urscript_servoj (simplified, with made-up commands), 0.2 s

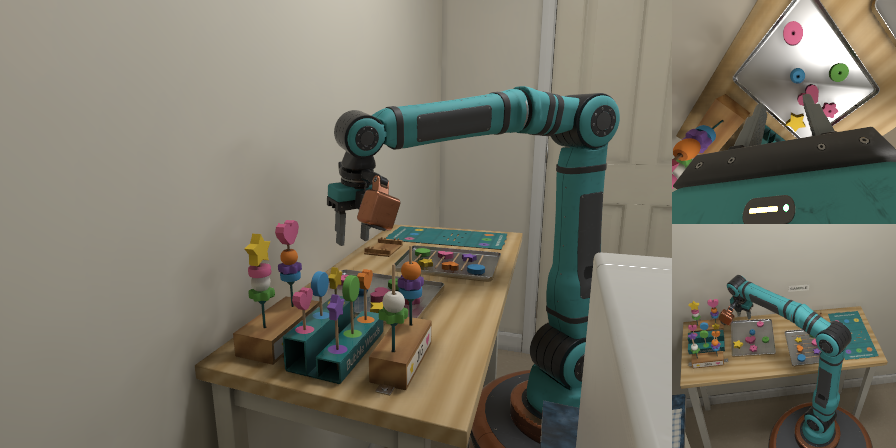R joints -31 -4 99 -10 83 -102, 565 261 151, 11 -12 -99, -72 -70 0, 51. Camera 355 1214 413, 24 -94 -23, -97 -24 -4
servoj([-0.5418, -0.0650, 1.7231, -0.1664, 1.4486, -1.7803])
rq_move(136)

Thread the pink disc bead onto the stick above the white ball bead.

servoj([-0.4106, -0.0700, 1.8004, -0.1707, 1.3522, -1.9144])
